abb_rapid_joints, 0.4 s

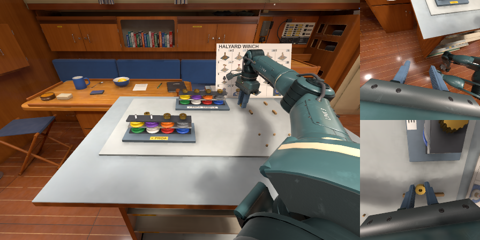R joints 94 73 -83 41 -97 98 -93, 397 -698 38, 0 0 -100, 87 -49 0, 25. L joints 128 77 -106 108 -55 78 -35, 419 279 172, 22 -54 -81, -93 -37 0, 50. Torso joints 252. Base. Head -40 33. Camera 98 -58 369, 64 -54 -55, -64 -77 0
T_ROB_R: MoveAbsJ [94.2,73.2,-83.1,40.9,-97.5,98.0,-93.3], vmax, fine, tool0;
T_ROB_R: g_MoveTo 24.8;
T_ROB_L: MoveAbsJ [127.6,77.3,-105.5,108.2,-54.7,77.9,-35.0], vmax, fine, tool0;
T_ROB_L: g_MoveTo 50.2;
Set_torso [251.6];
Set_base [0.0,0.0,0.0];
Set_head [-40.0,33.4];

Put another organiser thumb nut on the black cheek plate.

T_ROB_R: MoveAbsJ [99.7,77.2,-86.6,64.5,-93.5,102.5,-80.8], vmax, fine, tool0;
T_ROB_R: g_MoveTo 0.3;
T_ROB_L: MoveAbsJ [127.6,77.3,-105.5,108.2,-54.7,78.0,-35.0], vmax, fine, tool0;
Set_base [0.2,-0.1,0.0];
